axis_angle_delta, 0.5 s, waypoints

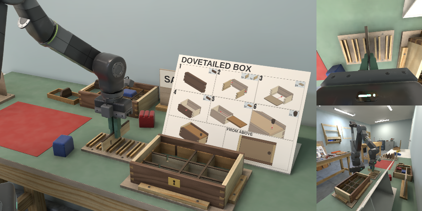R 492 166 901, 0 0 -100, 70 -72 0, 5. Base. Camera 284 -919 1504, 28 86 -42, 95 -32 -2

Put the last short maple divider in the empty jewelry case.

position: 8.5 -15.8 7.2; rotation: -0.02 -0.01 -1.00 12.4; gripper: 0.0
base: 0.0 0.0 0.0
